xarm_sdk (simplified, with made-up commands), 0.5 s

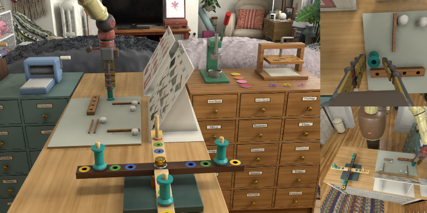R 483 587 78, 0 0 -100, 2 -100 0, 50. Base. Camera 659 -956 574, 3 93 -37, 100 -4 -1
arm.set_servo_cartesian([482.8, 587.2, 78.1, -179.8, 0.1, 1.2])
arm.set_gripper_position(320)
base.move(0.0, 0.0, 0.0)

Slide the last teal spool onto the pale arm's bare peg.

arm.set_servo_cartesian([481.6, 586.3, 75.8, -179.7, 0.1, 1.2])
arm.set_gripper_position(170)
base.move(-0.1, 0.0, 0.0)
